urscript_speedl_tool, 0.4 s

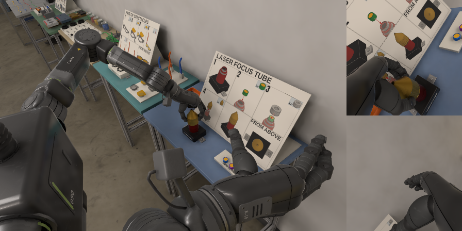R 110 285 242, 36 18 92, 93 -6 -35, 96, tips 15 -12 123, 21 106 124, 4 106 125, -13 107 122, -28 104 102. L -17 661 718, 0 100 0, -99 0 -11, 39, tips 16 -19 124, 24 -73 126, 7 -73 125, -10 -41 57, -21 -40 52. Base. Camera 756, -10 66 74, 99 14 0

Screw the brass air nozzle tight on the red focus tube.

speedl(in_tool([0.000, 0.000, 0.000, 0.00, 0.00, 0.00]), a=5) # right
rq_move(0) # right
set_thumb([0.000, 0.000, 0.000]) # right
set_index([0.000, 0.000, 0.000]) # right
set_middle([0.000, 0.000, 0.000]) # right
set_ring([0.000, 0.000, 0.000]) # right
set_little([0.000, 0.000, 0.000]) # right
speedl(in_tool([0.000, -0.002, -0.003, 0.00, -0.02, 1.16]), a=5) # left
rq_move(191) # left
set_thumb([0.000, 0.000, 0.000]) # left
set_index([0.000, 0.000, 0.000]) # left
set_middle([0.000, 0.000, 0.000]) # left
set_ring([0.000, 0.000, 0.000]) # left
set_little([0.000, 0.000, 0.000]) # left
set_base([0.000, 0.000, 0.000])
